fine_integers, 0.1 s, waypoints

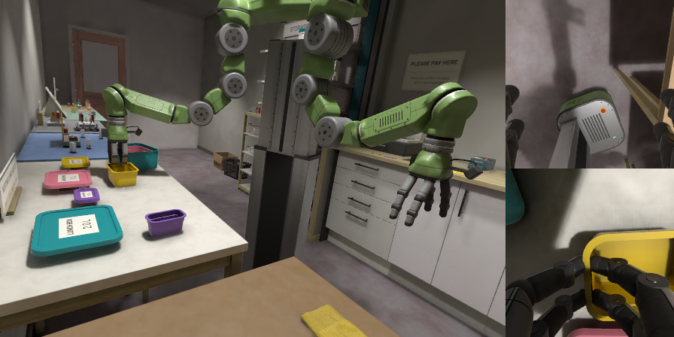R 402 -449 62, 0 0 -100, 29 96 0, 0, tips 19 -8 146, 18 6 146, -18 7 146, -18 -7 146. L 216 551 136, 0 0 -100, 92 -40 0, 126, tips 18 74 147, 18 -74 147, -18 -74 147, -18 74 147. Base. Camera 956 564 357, -80 -55 -24, -58 81 10
40179,-44894,6235,-4652,-31054,4,0,1858,-794,14569,1842,610,14600,-1842,695,14608,-1842,-694,14645,21566,55128,13561,26299,17177,-73,12610,1842,7400,14658,1842,-7407,14654,-1842,-7407,14654,-1842,7407,14654,0,0,0

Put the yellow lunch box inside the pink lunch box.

39889,-45233,12000,-4773,-31089,-2,0,1860,349,13964,1842,-1115,13681,-1842,-1153,13637,-1842,1336,13610,21485,55174,13554,26290,17174,-75,12610,1842,7402,14656,1842,-7410,14652,-1842,-7410,14652,-1842,7410,14652,83,39,-6
